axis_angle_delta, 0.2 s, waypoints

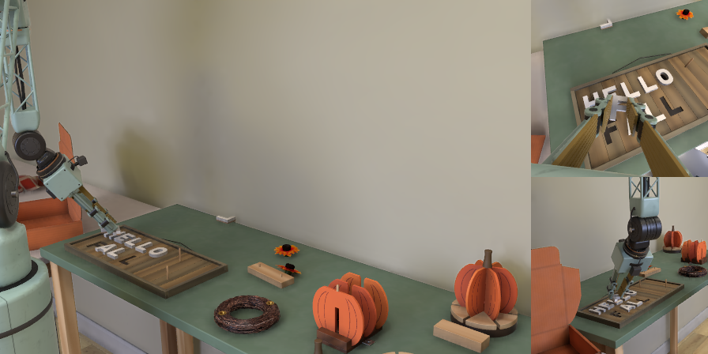R 528 329 89, 54 -20 -81, -47 -88 -10, 31. Camera -455 -1296 760, 69 67 -28, 69 -73 -3

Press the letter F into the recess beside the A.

position: -1.9 2.5 -0.2; rotation: -0.18 0.06 0.98 18.9; gripper: 2.1
